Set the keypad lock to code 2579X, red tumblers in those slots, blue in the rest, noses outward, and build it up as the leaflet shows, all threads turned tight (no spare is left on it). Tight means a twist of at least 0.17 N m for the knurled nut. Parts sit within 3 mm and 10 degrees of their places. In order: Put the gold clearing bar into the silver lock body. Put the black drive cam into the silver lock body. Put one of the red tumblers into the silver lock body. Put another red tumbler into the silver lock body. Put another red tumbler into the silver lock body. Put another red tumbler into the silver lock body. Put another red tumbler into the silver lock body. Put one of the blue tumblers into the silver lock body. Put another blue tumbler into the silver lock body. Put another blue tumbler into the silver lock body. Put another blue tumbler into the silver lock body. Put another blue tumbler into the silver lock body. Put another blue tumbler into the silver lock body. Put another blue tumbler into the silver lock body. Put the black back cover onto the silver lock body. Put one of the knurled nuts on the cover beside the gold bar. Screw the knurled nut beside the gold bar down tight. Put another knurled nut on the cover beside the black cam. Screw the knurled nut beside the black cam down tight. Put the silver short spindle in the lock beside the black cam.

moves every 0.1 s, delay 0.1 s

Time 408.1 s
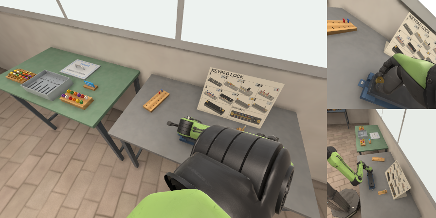C552 R535682351500600500555500584017t515530624i523562625m506562624r490543556e584615290 E454552

R502500500501538500500
R501500500501537499500t500511497i500497499m500496499
R501500499502534499500t500504499i500499500m500499500
R501500499503529499500t500499500i500501500m500501500
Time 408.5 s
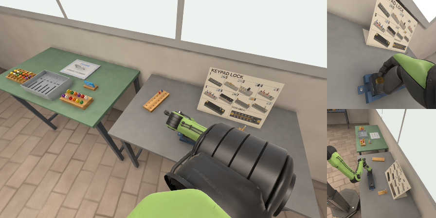C552 R535682351500600501590500543017t515530624i523562625m506563624r490543556e571625292 E454552

R501500499502517499500t501498500i500502500m500502500
R501500499501506499500t501497500i500503500m500503500
Rt501496500i500504500m500504500
hold
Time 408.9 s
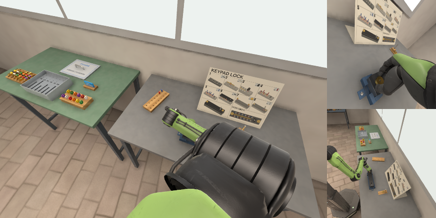C552 R535682351502600504597498523023t515527624i524564625m506565625r490543556e564627293 E454552

R500500501500500500500t500498500i500503500m500503500r500499502
R499499501500497500500i500502500r500499505
R500498501498484501500i500502500m500502500r500498506
R500497501497469501500t500499500r500499506
